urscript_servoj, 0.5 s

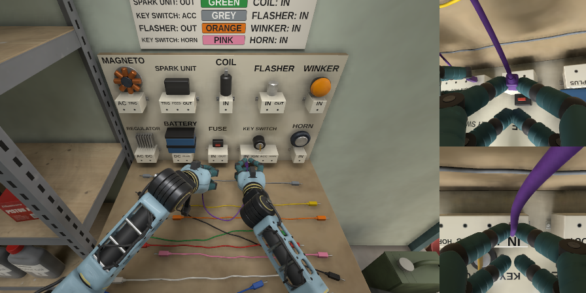R joints 13 1 -27 87 -44 -35 -38, 644 -96 892, 97 0 -25, 0 100 -1, 2, tips 19 -9 130, 19 9 130, -19 9 130, -19 -9 130. L joints 23 16 -38 110 7 -69 -65, 564 41 938, 74 -27 -62, 34 94 0, 6, tips 18 10 130, 19 -12 131, -19 -5 130, -19 5 130. Torso joints 712. Base. Head 0 41. Camera 138 0 1420, 75 0 -66, 0 -100 0
servoj([0.2228, 0.0228, -0.4672, 1.5112, -0.7636, -0.6070, -0.6612]) # right
rq_move(251) # right
set_thumb([0.019, -0.009, 0.130]) # right
set_index([0.019, 0.009, 0.130]) # right
set_middle([-0.019, 0.009, 0.130]) # right
set_ring([-0.019, -0.009, 0.130]) # right
servoj([0.3966, 0.2831, -0.6614, 1.9280, 0.1245, -1.2089, -1.1276]) # left
rq_move(242) # left
set_thumb([0.018, 0.010, 0.130]) # left
set_index([0.019, -0.012, 0.131]) # left
set_middle([-0.019, -0.005, 0.130]) # left
set_ring([-0.019, 0.005, 0.130]) # left
set_torso([0.712])
set_base([0.000, 0.000, 0.0000])
set_head([0.0009, 0.7138])

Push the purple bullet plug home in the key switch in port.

servoj([0.3031, 0.0032, -0.4530, 1.3982, -0.7568, -0.5737, -0.6477]) # right
rq_move(255) # right
set_thumb([0.019, -0.001, 0.127]) # right
set_index([0.019, -0.003, 0.125]) # right
set_middle([-0.019, -0.003, 0.125]) # right
set_ring([-0.019, 0.002, 0.126]) # right
servoj([0.4030, 0.2795, -0.6604, 1.9117, 0.1301, -1.2027, -1.1313]) # left
rq_move(254) # left
set_thumb([0.018, -0.007, 0.122]) # left
set_index([0.020, 0.017, 0.114]) # left
set_middle([-0.019, 0.018, 0.115]) # left
set_ring([-0.019, -0.018, 0.115]) # left
set_base([0.000, 0.000, -0.0002])
set_head([0.0026, 0.7126])
